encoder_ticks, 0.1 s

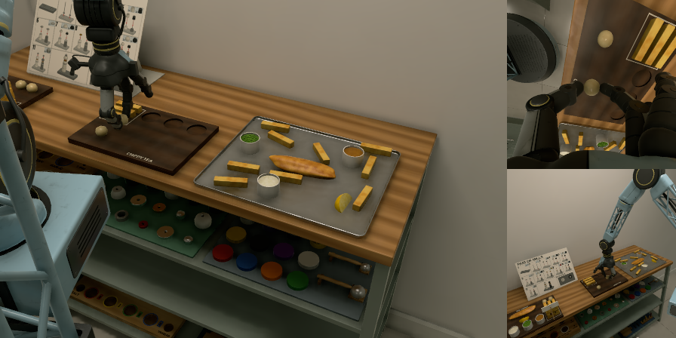R joints -5 35 -3 118 2 25 8, 638 28 964, 4 -1 -100, 99 -10 4, 27, tips 0 -26 176, 30 113 166, 0 24 178, -30 113 166. Torso joints 606. Camera -404 -405 1600, 80 8 -60, 10 -99 1
1986,2444,2017,3393,2066,2331,2137,27,0,-26,176,30,113,166,0,24,178,-30,113,166,606

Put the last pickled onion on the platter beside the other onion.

1949,2480,2047,3339,2044,2346,2112,13,0,-24,175,30,113,167,0,20,177,-30,113,166,606
